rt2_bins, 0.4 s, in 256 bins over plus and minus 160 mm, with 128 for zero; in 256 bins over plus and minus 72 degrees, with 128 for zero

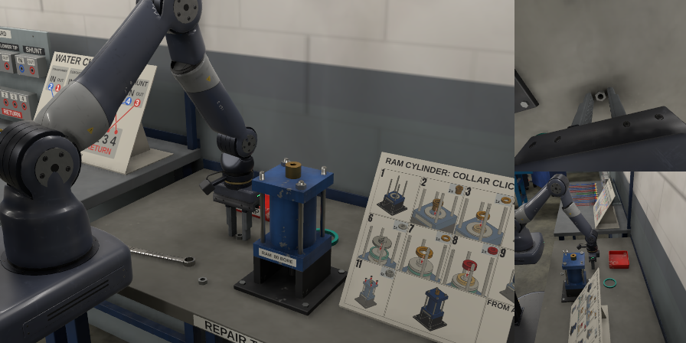R 505 -80 15, 0 0 -100, 1 100 0, 28. Base. Camera -528 -850 665, 77 53 -36, 57 -82 -2

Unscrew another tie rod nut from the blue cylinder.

0 127 125 170 128 128 100 198 128 128 128
